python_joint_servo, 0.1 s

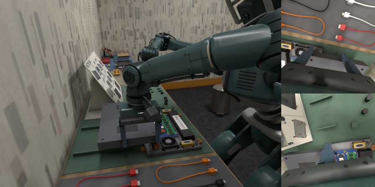R joints 106 35 -101 105 91 -92 -22, 463 -153 89, 15 -17 -97, -99 -3 -14, 0. L joints 119 24 -126 85 -60 72 137, 518 146 80, 0 2 -100, 100 -1 0, 90. Torso joints 267. Base. Camera 570 576 407, -12 -92 -37, -99 15 -5
right.servo_j([1.857, 0.609, -1.757, 1.841, 1.592, -1.598, -0.378])
right.gripper.move(0.000)
left.servo_j([2.084, 0.419, -2.207, 1.475, -1.054, 1.264, 2.383])
left.gripper.move(0.090)
torso.move(0.267)
base.move(0.000, 0.000, 0.000)

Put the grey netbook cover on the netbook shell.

right.servo_j([1.868, 0.647, -1.732, 1.991, 1.612, -1.604, -0.270])
left.servo_j([2.144, 0.473, -2.210, 1.660, -1.064, 1.219, 2.489])
